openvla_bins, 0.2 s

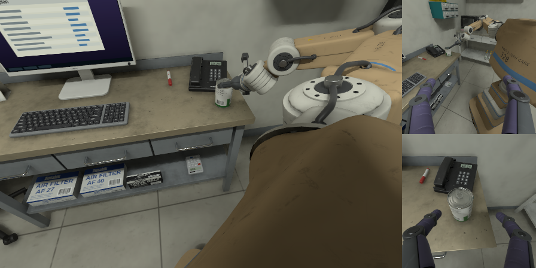R 134 -187 719, -9 -17 98, 99 -8 8, 106, tips 0 -62 146, 0 61 147. L -360 67 133, 76 -11 64, 58 55 -60, 126, tips 0 75 146, 0 -74 147. Camera 1302, 0 -68 -74

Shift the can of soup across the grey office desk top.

113 128 144 132 129 129 186 128 136 128 128 121 128 128 128 128 128 128 128 255 128 128 128 128 128 128
